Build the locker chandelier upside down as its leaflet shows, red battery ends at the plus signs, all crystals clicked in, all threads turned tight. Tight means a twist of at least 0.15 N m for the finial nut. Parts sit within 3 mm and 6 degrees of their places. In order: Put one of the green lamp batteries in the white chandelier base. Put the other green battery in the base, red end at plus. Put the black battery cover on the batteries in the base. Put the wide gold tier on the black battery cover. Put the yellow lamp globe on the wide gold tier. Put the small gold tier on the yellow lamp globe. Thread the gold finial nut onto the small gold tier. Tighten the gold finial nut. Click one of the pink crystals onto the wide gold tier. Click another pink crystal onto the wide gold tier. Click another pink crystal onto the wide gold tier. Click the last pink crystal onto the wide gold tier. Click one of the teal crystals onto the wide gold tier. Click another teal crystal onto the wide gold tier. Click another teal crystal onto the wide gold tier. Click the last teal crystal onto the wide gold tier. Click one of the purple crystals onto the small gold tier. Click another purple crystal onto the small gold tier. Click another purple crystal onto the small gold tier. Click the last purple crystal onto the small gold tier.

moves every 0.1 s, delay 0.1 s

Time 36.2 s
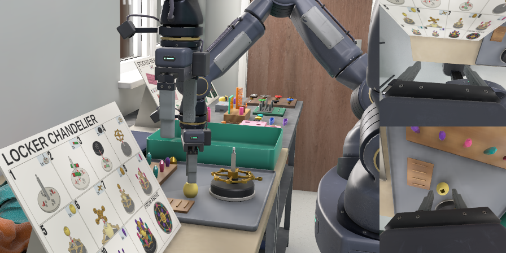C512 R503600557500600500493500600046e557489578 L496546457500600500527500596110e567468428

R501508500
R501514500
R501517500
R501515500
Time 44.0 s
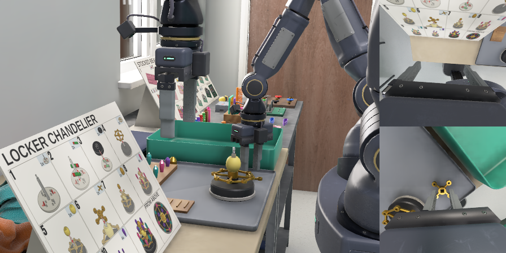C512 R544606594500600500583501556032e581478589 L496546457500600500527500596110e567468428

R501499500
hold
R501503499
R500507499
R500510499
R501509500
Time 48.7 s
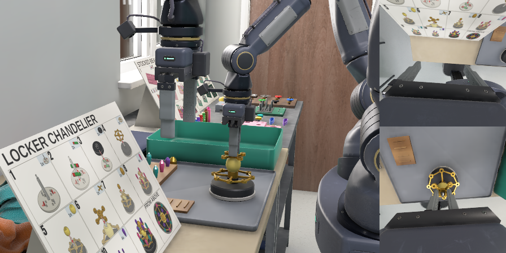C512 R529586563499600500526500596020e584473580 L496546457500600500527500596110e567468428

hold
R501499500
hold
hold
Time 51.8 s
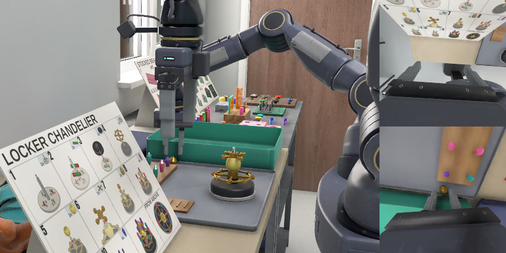C512 R490603621501600500400501503030e560512608 L496546457500600500527500596110e567468428

hold
hold
hold
R501502499500499501500
R501507499500498501500
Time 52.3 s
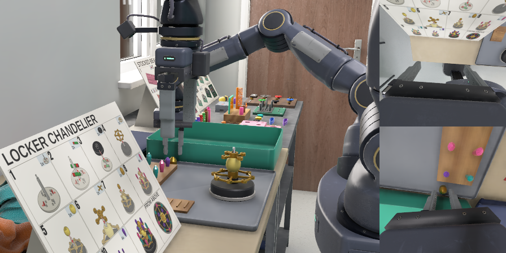C512 R490603621501600500400501503030e560512608 L496546457500600500527500596110e567468428

R501513499
R500517499500498500500
R500515499
R501511500
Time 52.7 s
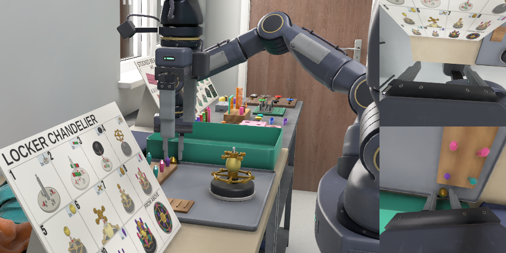C512 R490608620500600499400500500030e559514609 L496546457500600500527500596110e567468428

R501505500
hold
hold
R501499499501500500470
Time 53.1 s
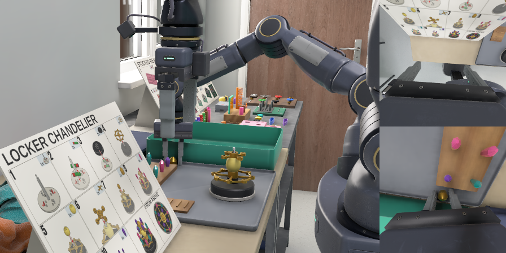C512 R490611621500600499400500500030e559516609 L496546458500600500527500596110e567468428

hold
hold
hold
hold
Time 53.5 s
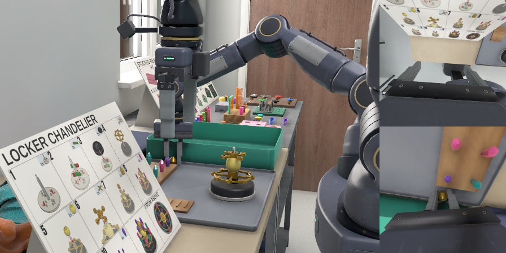C512 R490611620500600500400500499023e559515609 L496546457500600500527500596110e567468428

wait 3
R501492500
R501483499
R505471492500496500500
R511464483500490500500
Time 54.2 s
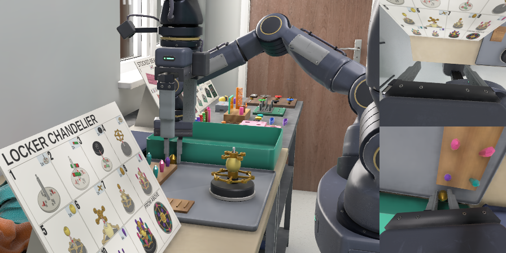C512 R490608621500600500400500500022e559514609 L496546458500600500527500596110e567468428

R520466471500482500500
R526474462499476500500
R529480457499473499500
R530481455500472499500e524476495
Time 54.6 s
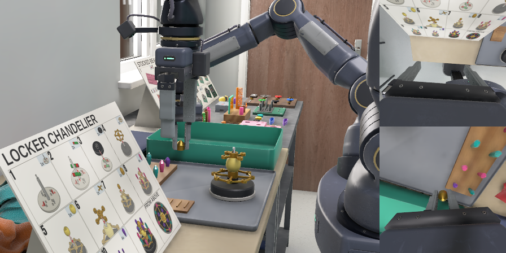C512 R497596610499600500403500477022e568501607 L497546457500600500527500596110e567468428

R530481454500471500500
R530480454499471500500
R529480455499472499500
R529481456500473499500
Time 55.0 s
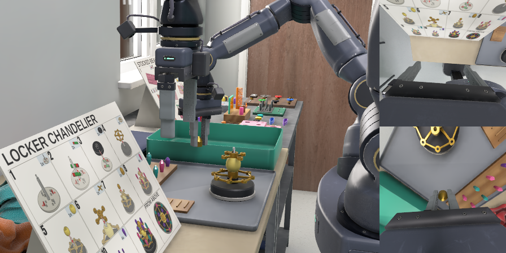C512 R510588592499600500420500440022e578491604 L496546457500600500527500596110e567468428

R530481455500472500500
R529481456499472500500
R529481456499473500500
R526484460500475499500
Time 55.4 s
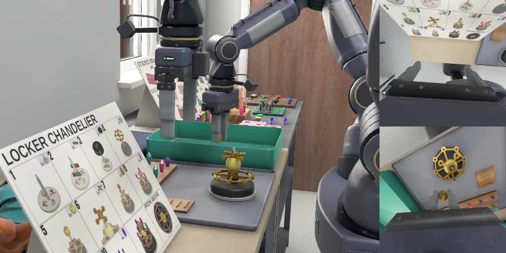C512 R522580575499600500449500414022e586483599 L496546457500600500527500596110e567468428

R518495473500483499500
R509505486499491499500
R503507495499497500500
hold
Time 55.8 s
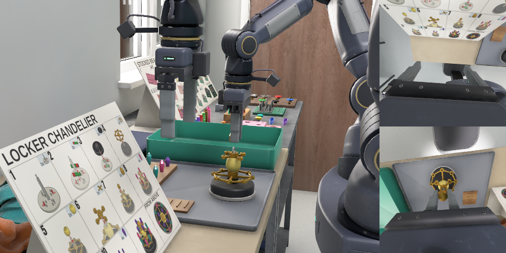C512 R530578563500600500473500404022e589480597 L496546457500600500527500596110e567468428

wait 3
R501500500
hold
R501500501
hold
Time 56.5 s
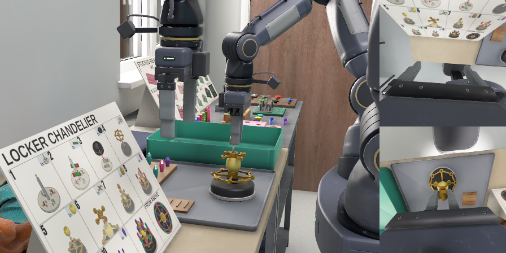C512 R530579563500600500473500404022e589480597 L496546457500600500527500596110e567468428

hold
hold
R501502499
R501505500
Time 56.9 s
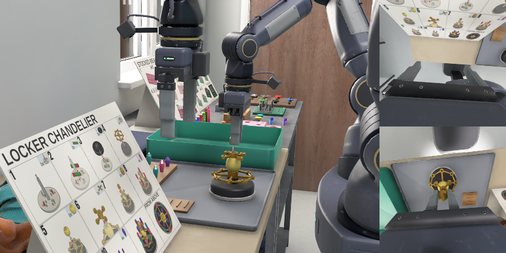C512 R530579563500600500473500404022e589480597 L496546457500600500527500596110e567468428

R501507500
R501508500
R501508499
R501507500
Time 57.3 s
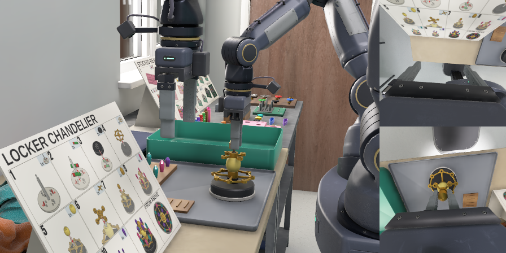C512 R530582563500600500473500404022e587481597 L496546457500600500527500596110e567468428

hold
hold
hold
R500502500500509500500
R500502500500521500500
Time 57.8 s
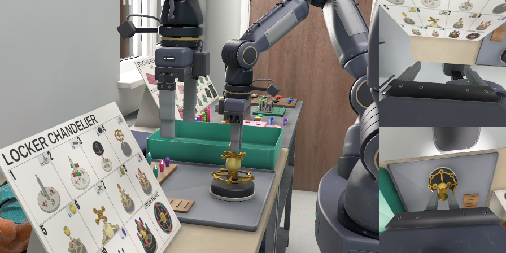C512 R530583563500600500473500404022e586482598 L496546457500600500527500596110e567468428

R500502499500536500500
R499502499500547500500
R499502499500555500500
R499502499500557500500
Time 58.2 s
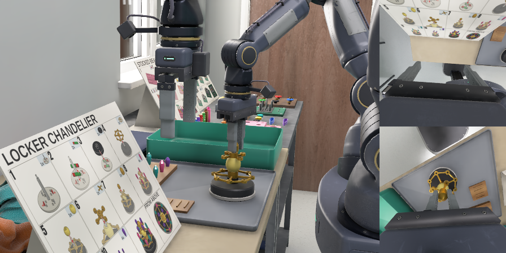C512 R530583562500600500434500425022e586480595 L496546457500600500527500596110e567468428

R498502500500558500500
R498502500500560500500
R498502501500559500500
R498502501500558500500
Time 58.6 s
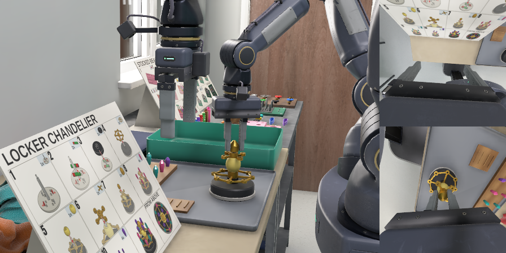C512 R529583562500600500400500497022e585477590 L496546457500600500527500596110e567468428

R498502502500558500500
R499502502500558500500
R499502502500559500500
R499502503500560500500e497498493
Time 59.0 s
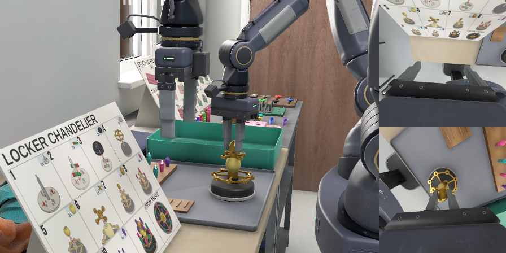C512 R528583562500600500429500570022e584475586 L496546457500600500527500596110e567468428

R500502503500558500500
R500502503500558500500
R501502503500559500500
R501502503500560500500
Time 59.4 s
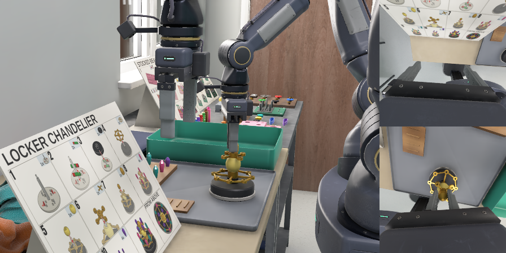C512 R528583563500600500504500600022e584474582 L496546457500600500527500596110e567468428

R502502503501559500500
R502502503501559500500
R502502502500559500500
R503502502500558500500
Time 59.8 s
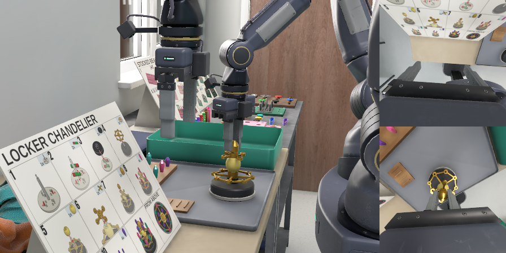C512 R528583564500600500577500564022e584472578 L496546457500600500527500596110e567468428

R503502501501559500500
R503502501501560500500
R503501500500557500500
R503501500500553500500
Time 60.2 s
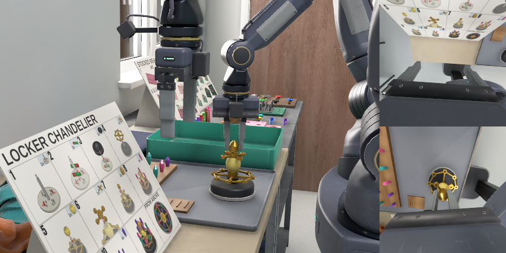C512 R529583564500600500599500486022e585470573 L496546457500600500527500596110e567468428

R502500500500543500500
R502500500500531500510
R501500500501517500508
hold
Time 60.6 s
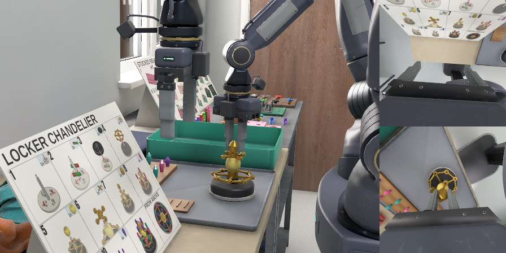C512 R530583564500600500574499432022e585469569 L496546457500600500527500596110e567468428

hold
hold
hold
hold
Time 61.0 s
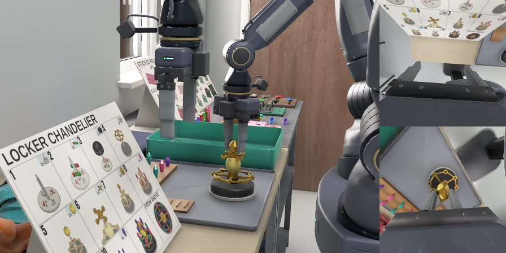C512 R530583564500600500570500428030e585469569 L496546457500600500527500596110e567468428

hold
R501499500499491500500e501501507
R501499500499479500500
R500499500500464501500
R500500499500453501500
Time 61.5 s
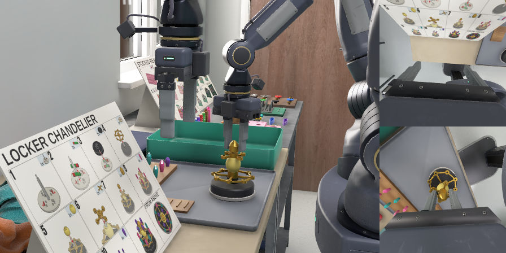C512 R530583564500600500582499443030e585469571 L496546457500600500527500596110e567468428

R500500498500446500500
R500499499500443500500
R500499499500441500500
R500499499500441500500
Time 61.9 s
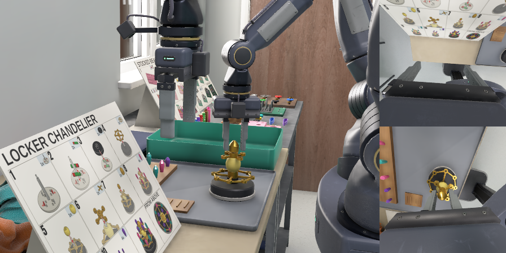C512 R529583564500600500599500516030e585470574 L496546457500600500527500596110e567468428

R500499498500442500500
R500499499500441500500
R501500499500441500500
R501500500500443500500
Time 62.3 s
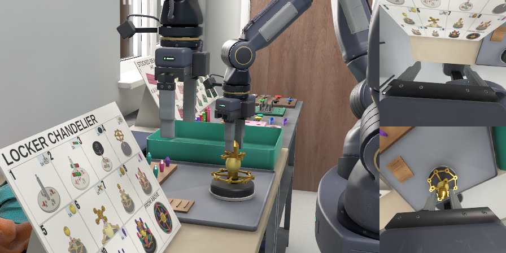C512 R529583563500600500554500584030e585472579 L496546457500600500527500596110e567468428

R501500500500442500500
R501499500500441500500
R501499500500442500500
R501499500500443500500
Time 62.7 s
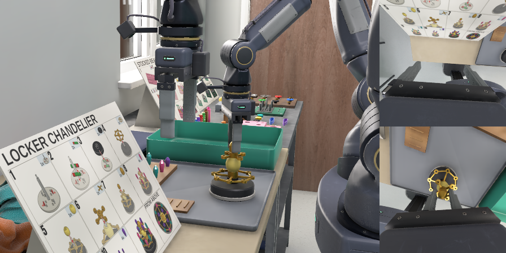C512 R529583563500600500475500597030e585473583 L496546457500600500527500596110e567468428

R501500500500443500500
R501500500500442500500
R501500500500441500500e500507513
R500499500500443500500
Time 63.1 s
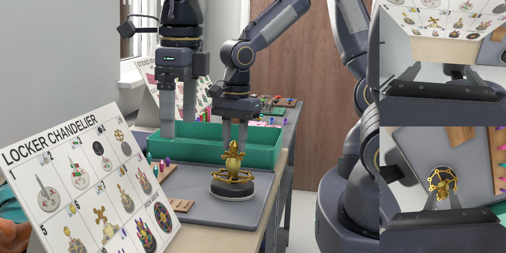C512 R529583563500600500412500548030e585475587 L496546457500600500527500596110e567468428

R501499500500442500500
R501500500500442500500
R501500500500441500500
R501500500500441500500
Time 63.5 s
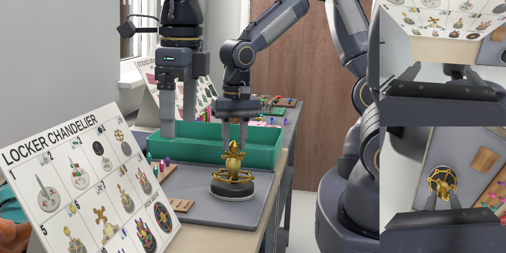C512 R529583563500600500405500468030e585478591 L496546457500600500527500596110e567468428

R501499500500443501500
R501499499500448500500
R501499500500459500500
R501500500500471500469
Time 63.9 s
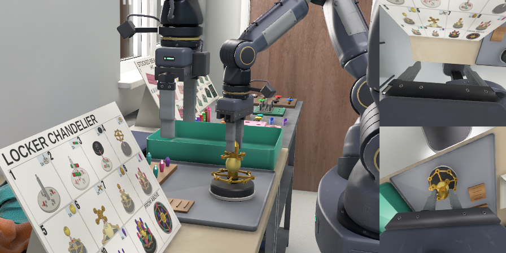C512 R529583563500600500455500411030e585480595 L496546457500600500527500596110e567468428

R501500500500484500500
hold
hold
hold
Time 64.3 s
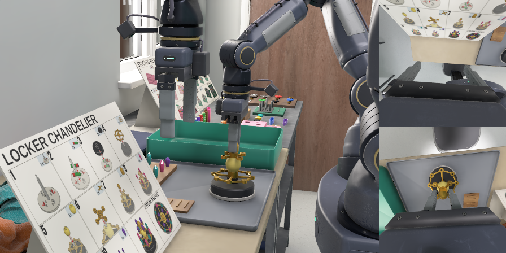C512 R529583563500600500473500404024e585481597 L496546457500600500527500596110e567468428

hold
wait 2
R501501500499509500500
R501502500499521500500
R501502500500536501500
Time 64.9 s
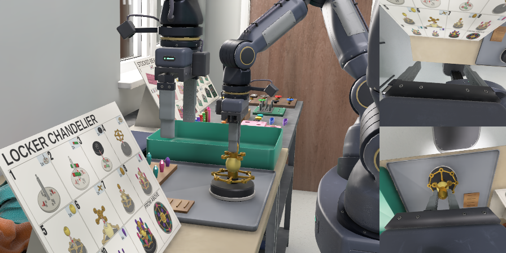C512 R529583563500600500470500405023e585481597 L496546457500600500527500596110e567468428

R501502500500547500500
R501502500500554500500
R501502500500558500500e498496492
R501502500500560500500
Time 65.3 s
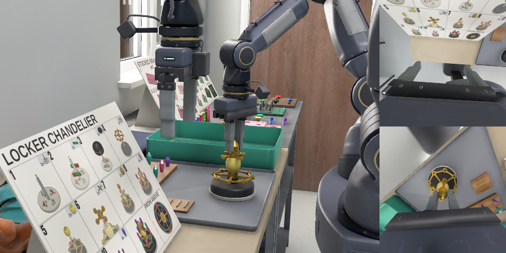C512 R529583563500600500421500438023e585479593 L496546457500600500527500596110e567468428

R501502500500560500500
R501502500500559500500
R501502500500558500500
R501502500500559500500
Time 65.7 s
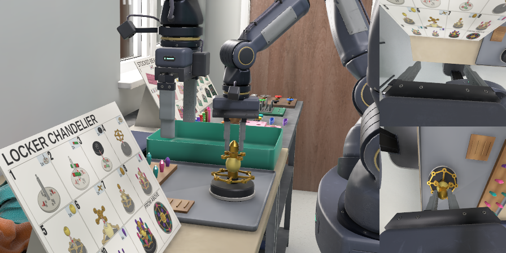C512 R529583563500600500401500517023e585477589 L496546457500600500527500596110e567468428

R501502500500559500500
R501502500500559500500
R501502500500559500500
R501502500500559500500
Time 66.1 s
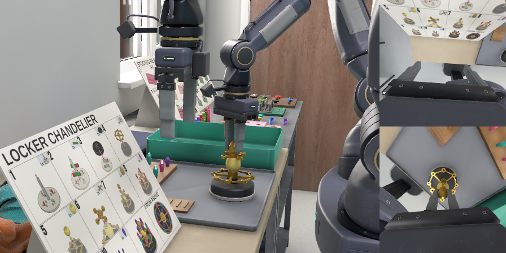C512 R529583563500600500446500584023e585474585 L496546457500600500527500596110e567468428

R501502500500558500500
R501502500500558500500
R501502500500560500500
R501502500500559500500
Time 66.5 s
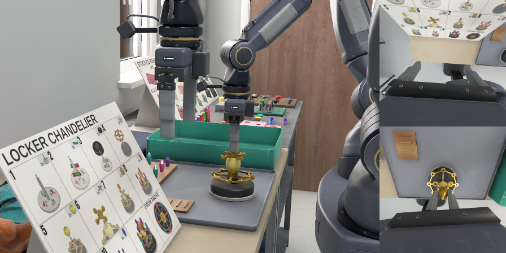C512 R529583563500600500525500597023e585472580 L496546457500600500527500596110e567468428

R501502500500560500500
R501502500500559500500
R501502500500559500500
R501502500500559500500e496498491
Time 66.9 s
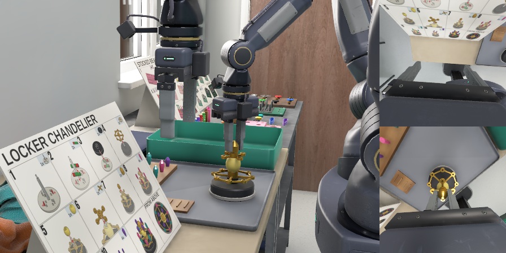C512 R529583563500600500588500547023e585471576 L496546457500600500527500596110e567468428

R501502500500560500500
R501501500500558500500
R501501500500554500500
R501500500500542500500
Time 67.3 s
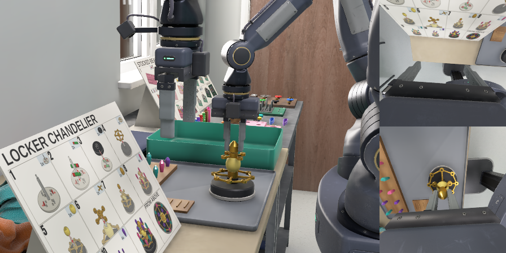C512 R529583563500600500594500467023e584470572 L496546457500600500527500596110e567468428

R501500500500531500510
R501500500500516500508
R501500500500506500500
hold
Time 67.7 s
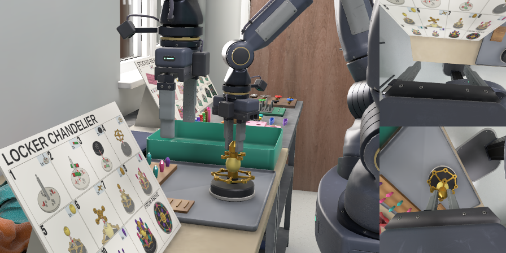C512 R529583563500600500571500429025e584469568 L496546457500600500527500596110e567468428

hold
R501499500500500500500
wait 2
R501500500500491500500
R501500500500480500500
R501499500500465500500
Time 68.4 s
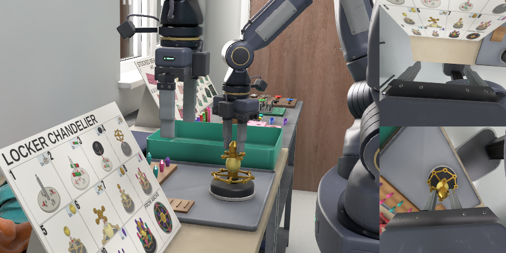C512 R529583563500600500573500432031e584469569 L496546457500600500527500596110e567468428

R501499500500453500500
R501499500500446500500
R501500500500443500500
R501499500500443500500
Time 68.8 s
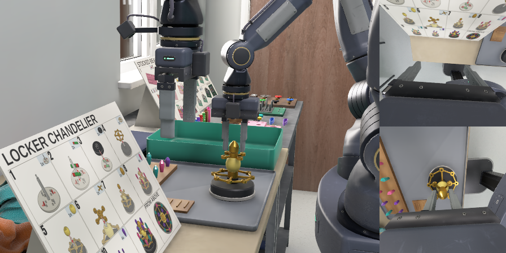C512 R529583563501600500599499486031e584470572 L496546457500600500527500596110e567468428

R501499500500441500500
R501499500499442500500
R501500500499441500500
R500500500500442500500
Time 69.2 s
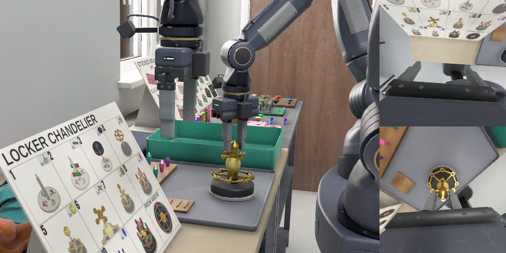C512 R529583563500600500578500563031e585471577 L496546457500600500527500596110e567468428

R501499500500442500500
R501499500500443500500
R501499500500442500500
R501500500500442500500e501506513
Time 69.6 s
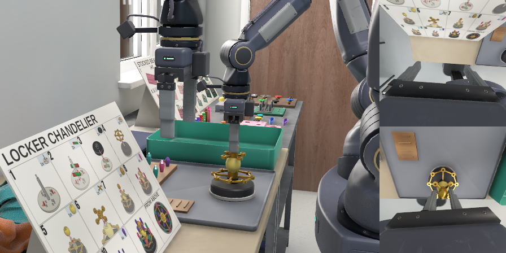C512 R529583563500600500506500600031e585473581 L496546457500600500527500596110e567468428

R501500500500442500500
R501500500500443500500
R501500500500442500500
R501500500500442500500
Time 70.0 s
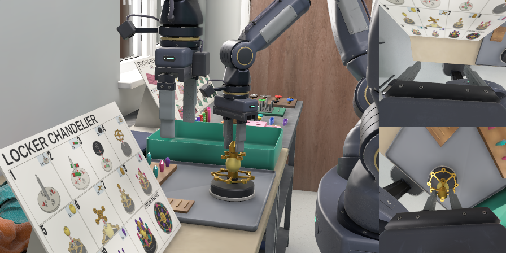C512 R529583563500600500431500572031e585475586 L496546457500600500527500596110e567468428

R501499500500441500500
R501499500500441500500
R501500500500442500500
R501500500500442500500
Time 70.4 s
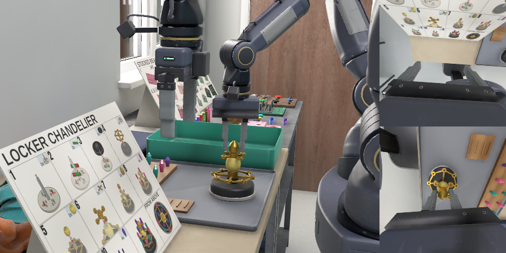C512 R529583563500600500400500497031e585477590 L496546457500600500527500596110e567468428

R501499500500443500500
R501499500500443500500
R501500499499446500500
R501500500499457500500
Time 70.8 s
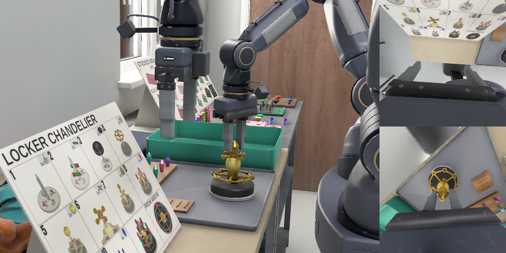C512 R529583563500600500433500426031e585479594 L496546457500600500527500596110e567468428

R501499500500471500469e500506509
R501499500500485501500
R501500500500495500500
hold
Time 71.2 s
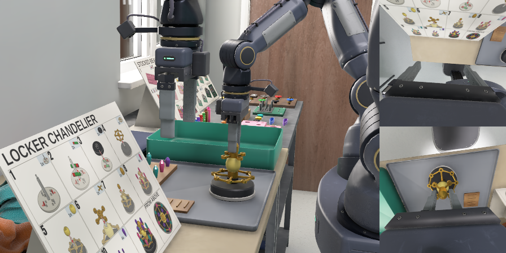C512 R529583563500600500472500404031e585482597 L496546457500600500527500596110e567468428

R500500499500500500500
hold
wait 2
R501501500500509500500
R501502500500521500500
